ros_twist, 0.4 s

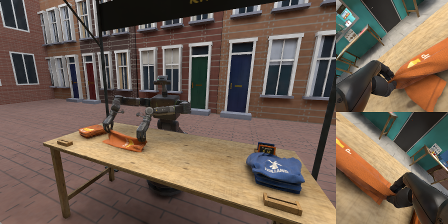R 624 -266 75, 0 0 -100, 100 0 0, 2, tips 14 37 125, 20 54 126, 3 53 126, -13 47 122, -27 49 110. L 659 93 78, 0 0 -100, -100 0 0, 1, tips 17 -44 122, 21 -60 125, 4 -59 125, -13 -54 122, -28 -56 109. Base. Camera 1568 746 545, -88 -41 -22, -42 91 0

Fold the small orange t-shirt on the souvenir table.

right_twist: {linear: {x: -0.066, y: -0.001, z: -0.063}, angular: {x: 0.00, y: 0.00, z: 0.00}}
right_gripper: {position: 0.000}
right_thumb: {thumb_x: 0.000, thumb_y: 0.000, thumb_z: 0.000}
right_index: {index_x: 0.000, index_y: 0.000, index_z: 0.000}
right_middle: {middle_x: 0.000, middle_y: 0.000, middle_z: 0.000}
right_ring: {ring_x: 0.000, ring_y: 0.000, ring_z: 0.000}
right_little: {little_x: 0.000, little_y: 0.000, little_z: 0.000}
left_twist: {linear: {x: -0.066, y: 0.001, z: -0.064}, angular: {x: 0.00, y: 0.00, z: 0.00}}
left_gripper: {position: 0.000}
left_thumb: {thumb_x: 0.000, thumb_y: 0.000, thumb_z: 0.000}
left_index: {index_x: 0.000, index_y: 0.000, index_z: 0.000}
left_middle: {middle_x: 0.000, middle_y: 0.000, middle_z: 0.000}
left_ring: {ring_x: 0.000, ring_y: 0.000, ring_z: 0.000}
left_little: {little_x: 0.000, little_y: 0.000, little_z: 0.000}
cmd_vel: {linear: {x: 0.000, y: 0.000}, angular: {z: 0.000}}
